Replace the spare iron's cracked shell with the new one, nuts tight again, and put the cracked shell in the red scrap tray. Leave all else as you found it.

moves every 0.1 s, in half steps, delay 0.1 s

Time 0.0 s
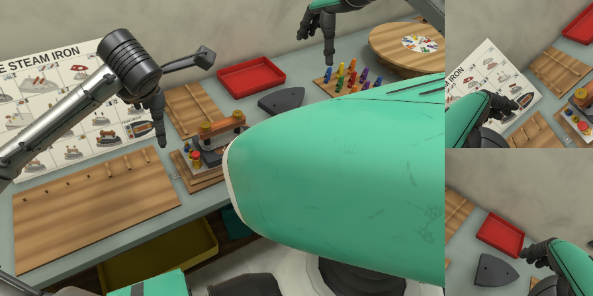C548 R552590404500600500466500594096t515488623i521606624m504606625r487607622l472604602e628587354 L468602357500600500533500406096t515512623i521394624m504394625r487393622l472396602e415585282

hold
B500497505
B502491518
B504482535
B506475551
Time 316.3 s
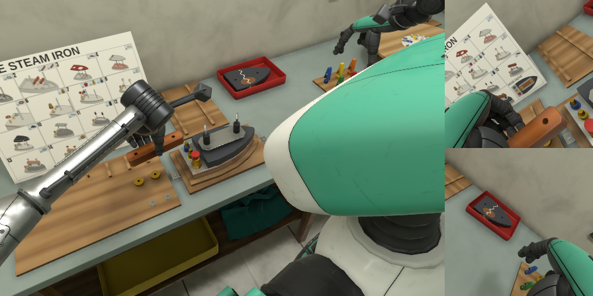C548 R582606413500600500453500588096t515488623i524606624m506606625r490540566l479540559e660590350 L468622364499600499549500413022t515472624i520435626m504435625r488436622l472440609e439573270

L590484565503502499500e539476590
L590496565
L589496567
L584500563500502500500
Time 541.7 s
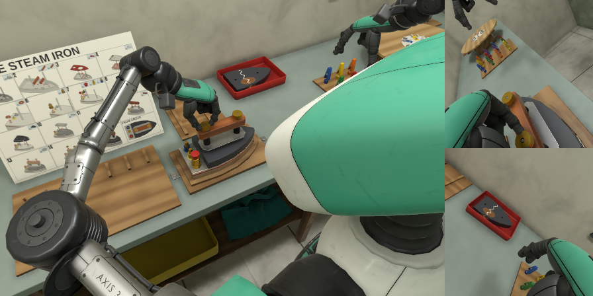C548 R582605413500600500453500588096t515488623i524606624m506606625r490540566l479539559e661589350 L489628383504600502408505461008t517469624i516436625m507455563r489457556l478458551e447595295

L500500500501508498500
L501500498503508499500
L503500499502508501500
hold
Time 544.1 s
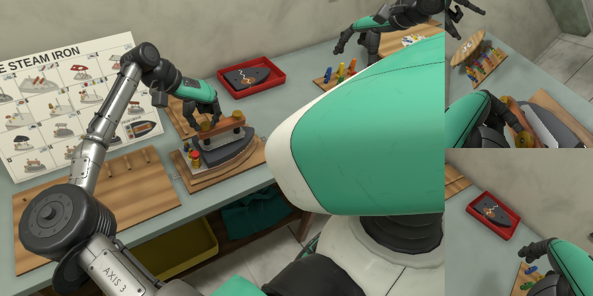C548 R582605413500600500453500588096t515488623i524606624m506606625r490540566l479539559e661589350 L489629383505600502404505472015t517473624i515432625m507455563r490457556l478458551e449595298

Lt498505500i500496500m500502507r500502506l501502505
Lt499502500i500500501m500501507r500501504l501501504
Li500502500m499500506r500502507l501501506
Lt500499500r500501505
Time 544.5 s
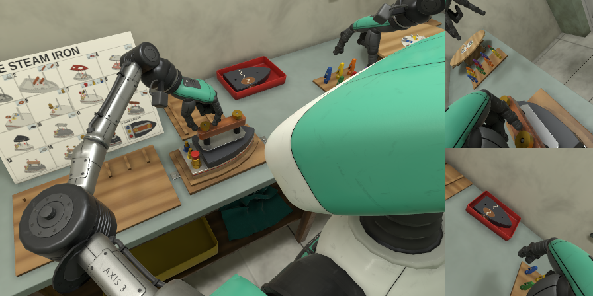C548 R582605413500600500453500588096t515488623i524606624m506606625r490540566l479539559e661589350 L489629383505600502404505472020t515478624i515428626m507457571r490459562l478460556e449595298

Ll501501504
Lr500500502l500500502
Lm500500501
Li500499500
Lt500495499i500505499
L501500498500492500500t499500500i500501500
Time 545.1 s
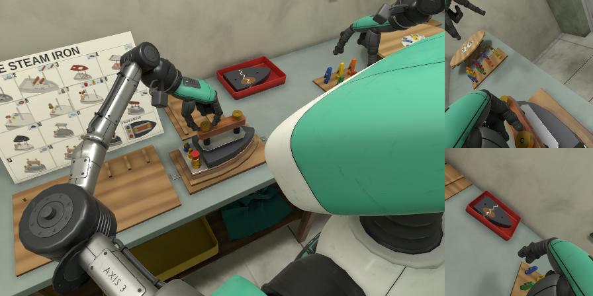C548 R582605413500600500453500588096t515488623i524606624m506606625r490540566l479539559e661589350 L489629383505600502404505472018t516476624i515429625m506457574r490460566l478461560e449595298

L501500498500458500500t500493499i500507499m500500499r500500499l501500499e473492463
L501498496500420500500t500502501i500499501m500499500r501500500l501500500
L499496496500400500500
L501496496503398499500m500500501r500500501e470454439
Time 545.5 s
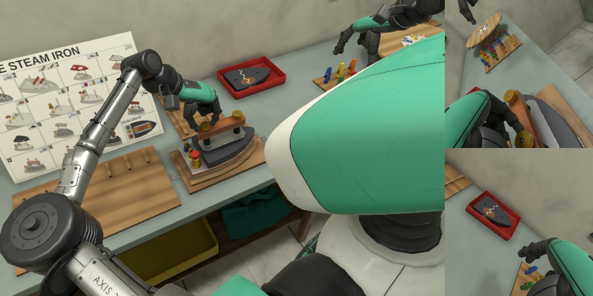C548 R582606413500600500453500588096t515488623i524606624m506606625r490540566l479539559e660590350 L489629382503600502421504439015t515474624i516432625m506457573r490460566l479461559e442592288

L503498497503402499500
L505498498503406499500
L503498499502404501500e506468502
L503498499500398500500
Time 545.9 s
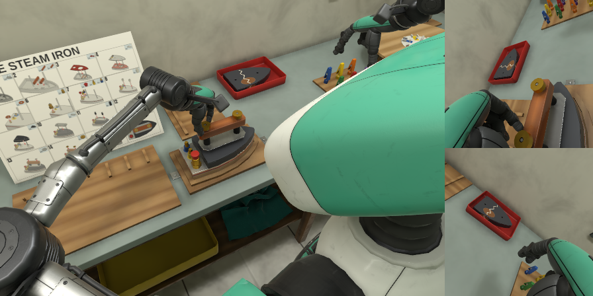C548 R582605413500600500453500588096t515488623i524606624m506606625r490540566l479539559e661589350 L490629382501600505478505403018t515477625i516430626m506457574r490460566l479461560e441583283

L502498501500394500500
L502498501502394501500t500498500i500502500
L502498501501420503500t500493500i500506500
L502498501499460502500
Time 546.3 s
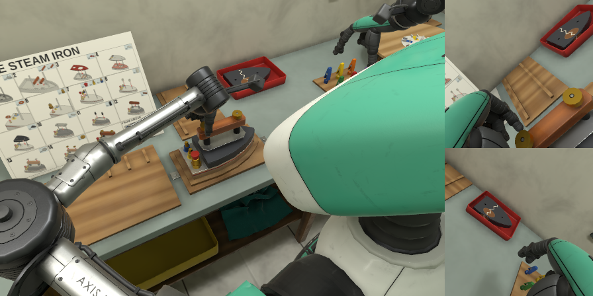C548 R582605413500600500453500588096t515488623i524606624m506606625r490540566l479539559e660590350 L490629382498600505548505412017t515476625i516431626m506457574r490460566l479461560e447579293

L500498500499488502500t500494500i500506500
Lt500496499i500506499
Lt502480493i503521492m500500498r500500498l500500498
Lt504468485i506533484m500500497r500500497
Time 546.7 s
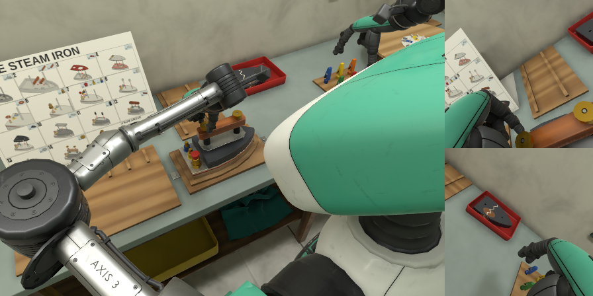C548 R582605413500600500453500588096t515488623i524606624m506606625r490540566l479539559e660590350 L490629382497600505557506418008t516469624i516435626m506457574r490460566l479461559e449578294

Lt503469486m500500497l501500497
Lt503468485i506533484m500500497r500500497
Lt504465483i507536481m500500497r500500497l501500497
Lm500500497r500500497
Lt503468486i506533484m500500497r500500497l500500498
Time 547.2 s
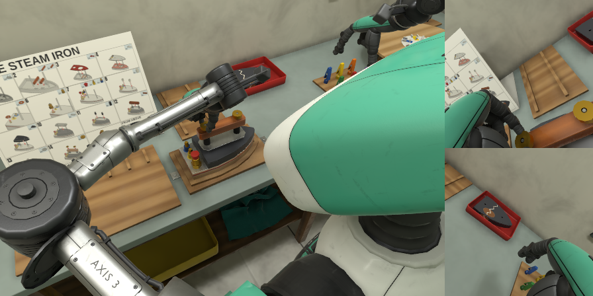C548 R582605413500600500453500588096t515488623i524606624m506606625r490540566l479539559e660590350 L490629382497600504557505418007t516468624i516436625m506457569r490460561l479461555e449578294

L501498498500506500500t504464482i507537480m500500497r500500497l500500498
L499498497500516500500t504463481i507538479m500500497l500500498
L499498497500522500500m500500497r500499498l500499498
L499498497500524500500i508539479m500500497
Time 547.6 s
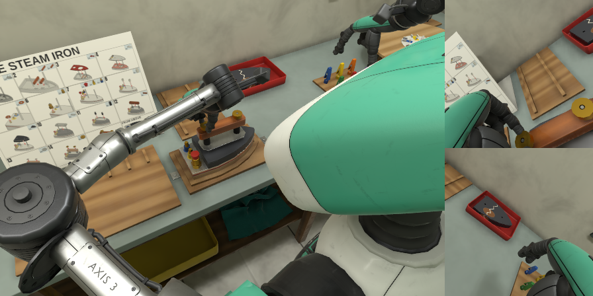C548 R582606413500600500453500588096t515488623i524606624m506606625r490540566l479539559e660590350 L489629382497600504549505413007t517468624i515436625m506456565r490460558l479460553e447579292

L499498497500524500500
L501498498500526500500m500499499r499499499l500499499
L500498500500526500500e489500482
L500498500500526500500
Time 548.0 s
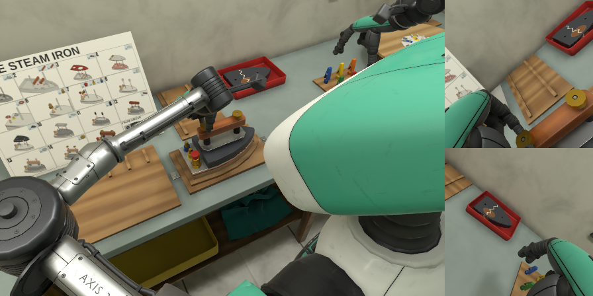C548 R582605413500600500453500588096t515488623i524606624m506606625r490540566l479539559e660589350 L489629382498600505533505406007t521468624i515436625m506456563r490459557l478459552e445580289

L502498501501518498500t497464481i508539478m500499499r500499499l500499499
hold
L502498501500504500500
Lr500498499
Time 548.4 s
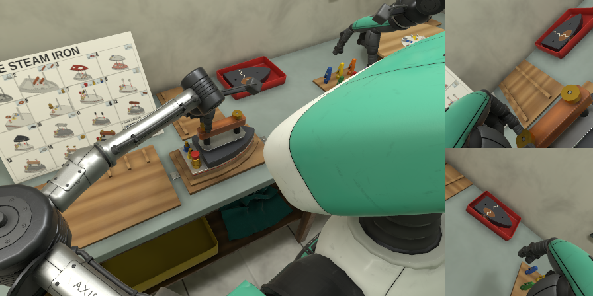C548 R581605413500600500453500588096t515488623i524606624m506606625r490540566l479539559e661589350 L489629382498600505525505403007t522467623i515436625m506455562r490458556l478458551e444581287

hold
Lt496465483i507538480
Lt496482494i504520493r500501500
Lt500501500i500500501
Li500499500
Lt500501500i500499500
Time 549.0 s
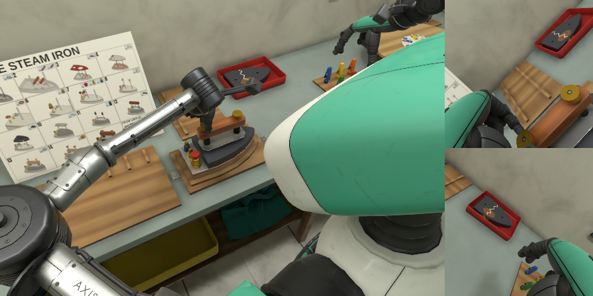C548 R582605413500600500453500588096t515488623i524606624m506606625r490540566l479539559e661589350 L489629382498600505525505403010t522470624i515434626m506455562r490458556l478458551e444581287

Lt500501499i500499499
Lt500503499i500498499
Lt496507500i500495499m500501505r500501504l500501501
Lt495506501i500495500m500501506r500501503l501502505
